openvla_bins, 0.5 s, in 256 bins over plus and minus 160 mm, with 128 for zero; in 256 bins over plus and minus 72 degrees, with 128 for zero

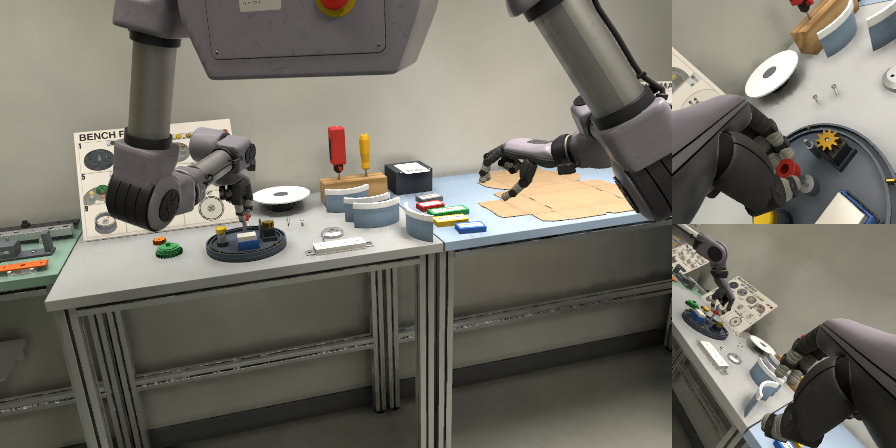R 325 -78 1129, -37 67 64, -64 -69 35, 40, tips 15 19 124, 23 74 126, 5 75 125, -11 40 66, -27 38 60. L -222 -22 1341, 9 93 36, -11 37 -92, 15, tips 15 -33 123, 22 -63 125, 5 -63 124, -12 -42 56, -28 -40 51. Base. Camera 503, -6 -94 -34

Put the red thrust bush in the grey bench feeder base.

128 128 128 128 128 128 108 128 128 128 128 128 128 128 128 128 128 128 128 128 128 128 129 137 131 128 128 128 1 128 128 128 128 128 128 128 128 128 128 128 128 128 128 128 128 128 128
